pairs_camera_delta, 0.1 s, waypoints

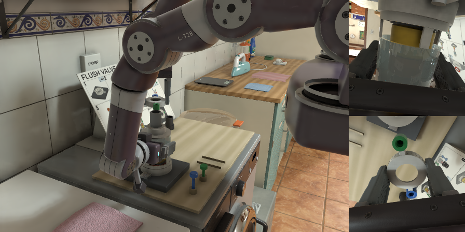R -57 -49 928, -1 93 36, -100 2 -9, 59. L -51 81 875, 32 -8 94, -94 -13 31, 85. Base. Camera 1339, 2 -94 -35

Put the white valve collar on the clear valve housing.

R: position x=+0 y=-15 z=-28 rotation rx=+0.0 ry=-4.6 rz=-2.2 grip=-10 | L: position x=+0 y=+2 z=+1 rotation rx=-0.5 ry=-0.1 rz=+0.1 grip=-10 | base forward=+0 left=+0 turn_left=+0.0
